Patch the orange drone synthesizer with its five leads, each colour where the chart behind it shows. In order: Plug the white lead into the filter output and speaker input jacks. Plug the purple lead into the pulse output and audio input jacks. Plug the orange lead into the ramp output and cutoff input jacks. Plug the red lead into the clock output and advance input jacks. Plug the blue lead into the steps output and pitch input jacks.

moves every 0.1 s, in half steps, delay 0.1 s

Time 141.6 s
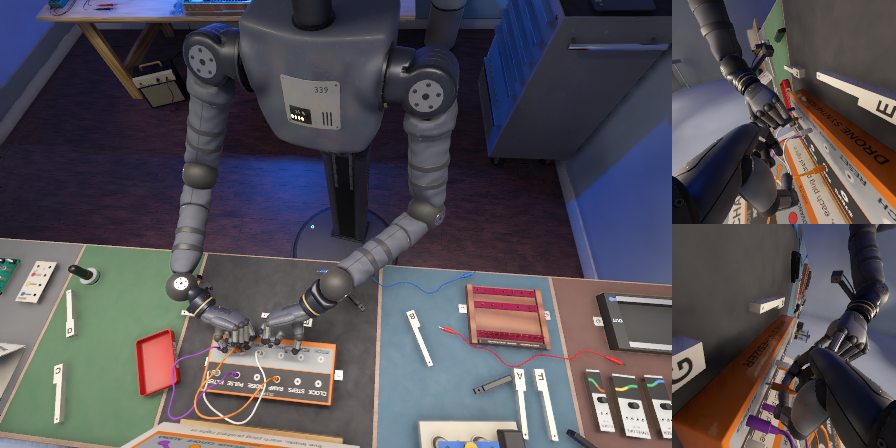C562 R425719279514548414599497515000t517536606i519555608m507545562r490543556l478542551e394683392 L452707279476549416596500473016t517474607i517432608m506456574r491460566l479461559e546690361

hold
hold
hold
R500506503t503516491i504485490
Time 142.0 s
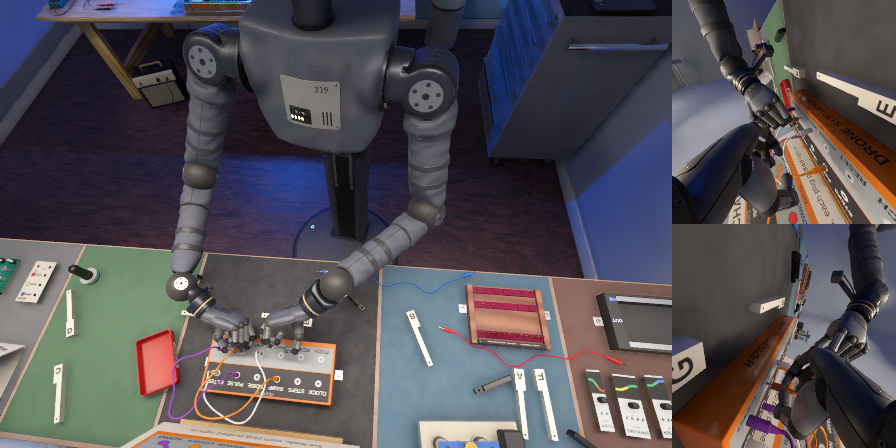C562 R425719279514548414599497515000t517536606i519555608m507545562r490543556l478542551e394683392 L452707279476549416596500473016t517474607i517432608m506456574r491460566l479461559e546690361

R500510503500500497500t503520488i504481486
R498512501t503520487
R498512501500500497500t504521487i505480485
R497514503502500496500
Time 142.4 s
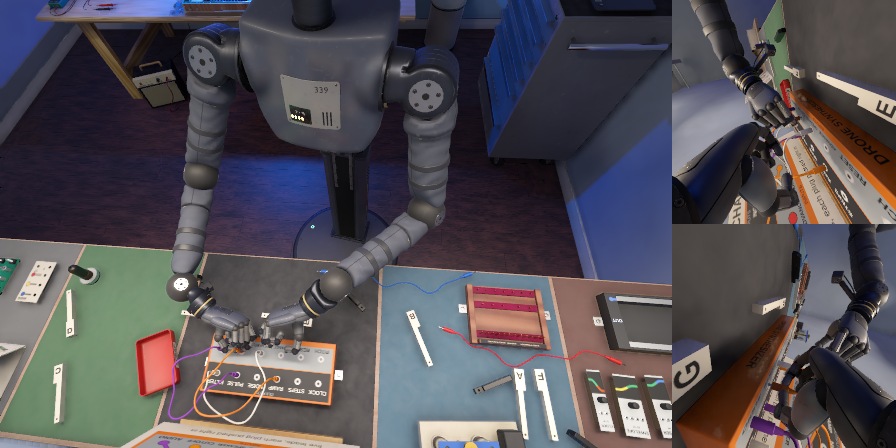C562 R425720279515548413599496515000t517536606i519556608m507545562r490543556l478542551e395683392 L452707279476549416596500473016t517474607i517432608m506456574r491460566l479461559e546690361

R498518504501500494500
R498520504
R498516501500500497500
R498520501
